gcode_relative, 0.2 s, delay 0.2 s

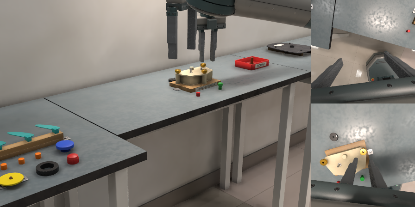R 640 -190 99, 0 0 -100, -73 -68 0, 34. L 559 259 229, 0 0 -100, 0 -100 0, 128. Camera 91 1384 491, 42 -85 -33, -90 -44 -1

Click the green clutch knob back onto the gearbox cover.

T1 G91 G1 X-20.7 Y17.9 Z-10.2 A0.2 B0.3 C23.7 S33.8
T2 G91 G1 X0.0 Y0.3 Z-0.1
